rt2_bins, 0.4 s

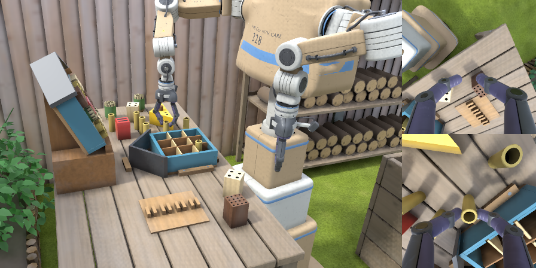R 360 -262 80, 0 0 -100, -58 82 0, 20, tips 0 -18 145, 0 18 146. L 301 334 190, 1 0 -100, 64 77 0, 22, tips 0 20 146, 0 -19 147. Base. Camera 960 1008 715, -46 -77 -44, -87 50 4

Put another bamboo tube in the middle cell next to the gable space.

0 137 152 181 128 128 128 244 128 128 128 128 128 128 128 128 128 128 128 128 210 128 128 128 128 128 128 128 128 128
